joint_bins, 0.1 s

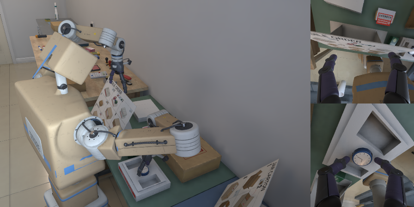R joints 117 53 -119 139 -63 10 -29, 253 -257 883, -9 20 -98, -92 -39 1, 61, tips 0 -39 146, 0 39 147. L joints 149 6 -118 87 -75 58 -105, 364 130 1127, 0 0 -100, 0 -100 0, 126, tips 0 75 146, 0 -74 147. Torso joints 453. Base. Camera -251 -855 1684, 59 64 -50, 76 -65 5

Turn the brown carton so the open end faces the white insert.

129 128 129 128 128 129 128 130 128 128 128 128 128 128 128 128 128 128 128 128 128 255 128 128 128 128 128 128 128 128 128 128
